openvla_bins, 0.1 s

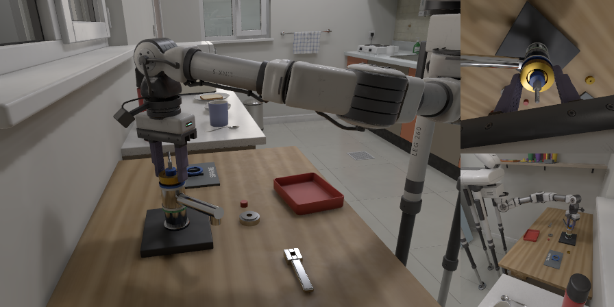R -119 38 695, 5 93 35, -86 -14 49, 48. Base. Camera 413, -5 -93 -35

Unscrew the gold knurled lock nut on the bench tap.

128 128 128 126 88 113 83 128 128 128
